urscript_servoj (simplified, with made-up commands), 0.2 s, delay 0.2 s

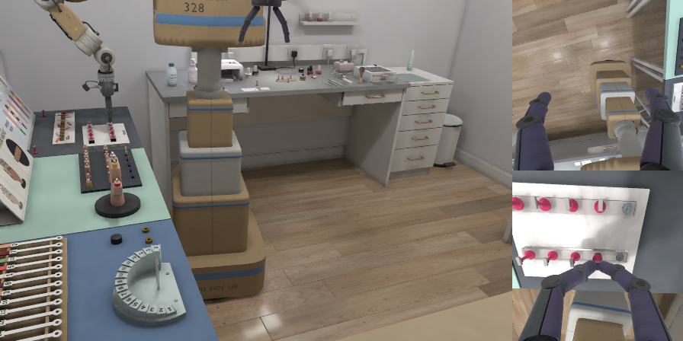R joints 15 81 -85 129 -28 -44 -81, 83 -395 826, 0 -1 -100, -98 -18 0, 1, tips 0 -9 145, 0 8 146. L joints 125 12 -104 91 -83 34 -103, 386 136 1187, 0 0 -100, 0 -100 0, 126, tips 0 75 146, 0 -74 147. Torso joints 614. Base. Camera 1802 -174 1412, -88 19 -43, 19 98 5
right: servoj([0.2597, 1.4207, -1.4772, 2.2440, -0.4906, -0.7745, -1.4089])
right: rq_move(254)
right: set_thumb([0.000, -0.009, 0.145])
right: set_index([0.000, 0.008, 0.146])
left: servoj([2.1775, 0.2048, -1.8198, 1.5856, -1.4500, 0.5862, -1.7997])
left: rq_move(0)
left: set_thumb([0.000, 0.075, 0.146])
left: set_index([0.000, -0.074, 0.147])
set_torso([0.614])
set_base([0.000, 0.000, 0.0000])

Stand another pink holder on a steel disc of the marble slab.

right: servoj([0.2475, 1.4040, -1.4828, 2.2164, -0.4629, -0.7711, -1.4327])
right: rq_move(255)
right: set_thumb([0.000, -0.008, 0.145])
right: set_index([0.000, 0.007, 0.145])
set_base([0.000, 0.000, 0.0002])
